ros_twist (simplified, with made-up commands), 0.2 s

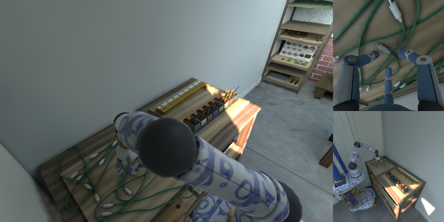R 531 122 889, 9 5 -99, 88 46 10, 49, tips 0 -32 146, 29 17 147, -28 16 147. Base. Camera 97 315 1537, 56 -54 -63, -71 -70 -3

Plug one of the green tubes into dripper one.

twist: {linear: {x: 0.008, y: 0.007, z: 0.021}, angular: {x: 0.00, y: 0.00, z: 0.00}}
gripper: {position: 0.049}
thumb: {thumb_x: 0.000, thumb_y: 0.000, thumb_z: 0.000}
index: {index_x: 0.000, index_y: 0.000, index_z: 0.000}
middle: {middle_x: 0.000, middle_y: 0.000, middle_z: 0.000}
cmd_vel: {linear: {x: 0.000, y: 0.000}, angular: {z: 0.00}}
